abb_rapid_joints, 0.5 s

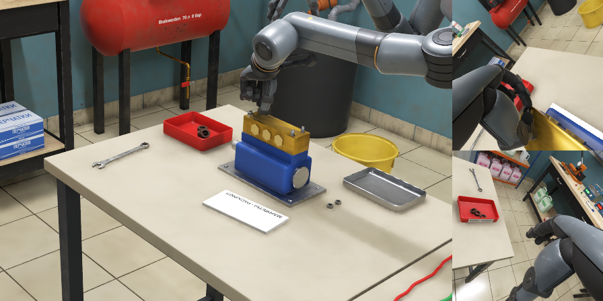R joints 9 10 -18 135 -2 -106 22, 479 -175 263, 0 0 -100, 100 0 0, 96, tips 17 -13 122, 29 106 123, 6 107 125, -18 107 121. L joints 40 58 -47 101 88 -57 -35, 567 162 142, -1 1 -100, -31 95 1, 1, tips 17 -33 107, 25 -56 109, 6 -44 68, -13 -40 59. Torso joints 739. Base. Camera 634 1745 787, 0 -90 -43, -100 -3 5
T_ROB_R: MoveAbsJ [9.3,9.6,-17.6,135.0,-1.6,-105.9,21.9], vmax, fine, tool0;
T_ROB_R: g_MoveTo 96.0;
T_ROB_R: Set_thumb [16.9,-12.7,121.9];
T_ROB_R: Set_index [29.1,106.0,123.5];
T_ROB_R: Set_middle [5.6,107.0,124.6];
T_ROB_R: Set_ring [-18.0,106.8,121.1];
T_ROB_L: MoveAbsJ [39.9,58.4,-47.3,100.7,88.5,-56.9,-35.1], vmax, fine, tool0;
T_ROB_L: g_MoveTo 0.6;
T_ROB_L: Set_thumb [17.3,-32.9,106.9];
T_ROB_L: Set_index [24.8,-56.3,109.0];
T_ROB_L: Set_middle [5.6,-43.6,67.6];
T_ROB_L: Set_ring [-13.3,-40.4,59.5];
Set_torso [739.4];
Set_base [0.0,0.0,0.0];

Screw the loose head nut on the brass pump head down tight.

T_ROB_R: MoveAbsJ [9.3,9.6,-17.6,135.0,-1.5,-106.0,21.9], vmax, fine, tool0;
T_ROB_L: MoveAbsJ [44.4,53.6,-46.8,91.1,99.0,-68.2,-57.7], vmax, fine, tool0;
T_ROB_L: g_MoveTo 8.5;
T_ROB_L: Set_thumb [17.3,-26.2,106.6];
T_ROB_L: Set_index [25.9,-62.7,109.0];
T_ROB_L: Set_middle [5.6,-43.7,69.3];
T_ROB_L: Set_ring [-13.3,-40.2,61.5];
Set_base [0.1,0.0,0.0];
